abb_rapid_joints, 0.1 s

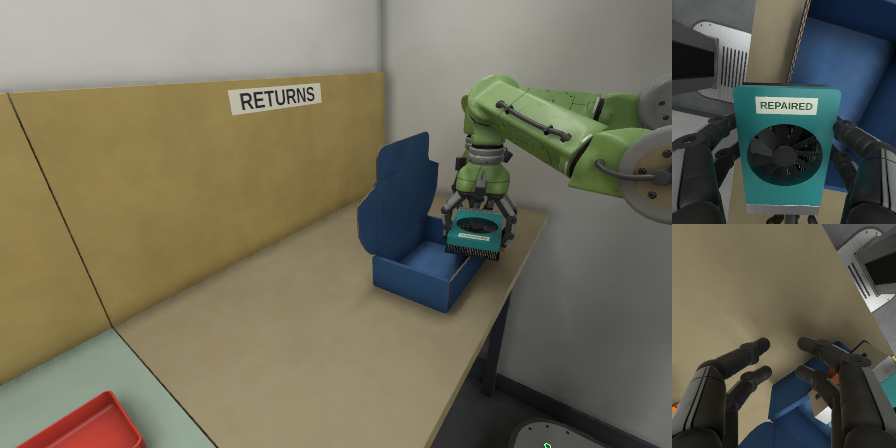R joints -5 -24 52 70 138 121 1, 428 -169 886, 0 0 -100, -79 61 0, 29, tips 18 -22 147, 18 23 146, -18 21 146, -18 -23 147. L joints -35 -13 30 88 130 134 -2, 366 -4 899, 0 0 -100, 98 21 0, 89, tips 18 54 147, 18 -51 147, -18 -51 146, -18 54 147. Torso joints 831. Base. Camera 196 630 1207, 60 -69 -41, -77 -63 -7
T_ROB_R: MoveAbsJ [-4.8,-24.3,52.3,69.8,138.3,121.3,1.0], vmax, fine, tool0;
T_ROB_R: g_MoveTo 29.0;
T_ROB_R: Set_thumb [18.1,-22.4,146.9];
T_ROB_R: Set_index [18.4,22.6,146.3];
T_ROB_R: Set_middle [-18.4,21.4,146.3];
T_ROB_R: Set_ring [-18.4,-22.8,146.9];
T_ROB_L: MoveAbsJ [-35.5,-13.3,30.4,88.4,130.3,133.8,-1.8], vmax, fine, tool0;
T_ROB_L: g_MoveTo 89.3;
T_ROB_L: Set_thumb [18.5,54.1,146.7];
T_ROB_L: Set_index [18.4,-51.1,146.8];
T_ROB_L: Set_middle [-18.4,-51.1,146.3];
T_ROB_L: Set_ring [-18.4,54.0,146.6];
Set_torso [831.2];
Set_base [0.0,0.0,0.0];

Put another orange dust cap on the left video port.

T_ROB_R: MoveAbsJ [-4.7,-23.7,53.4,66.3,139.7,118.6,-21.6], vmax, fine, tool0;
T_ROB_R: g_MoveTo 29.4;
T_ROB_R: Set_thumb [18.1,-22.5,146.9];
T_ROB_R: Set_index [18.4,22.9,146.3];
T_ROB_R: Set_middle [-18.4,23.2,146.6];
T_ROB_R: Set_ring [-18.4,-23.1,147.0];
T_ROB_L: MoveAbsJ [-35.6,-13.3,30.5,88.4,130.0,133.9,-1.7], vmax, fine, tool0;
T_ROB_L: g_MoveTo 74.2;
T_ROB_L: Set_thumb [18.4,20.5,143.7];
T_ROB_L: Set_index [18.4,-2.6,136.7];
T_ROB_L: Set_middle [-18.4,-1.6,135.4];
T_ROB_L: Set_ring [-18.4,3.5,137.1];
Set_base [0.1,0.0,0.0];
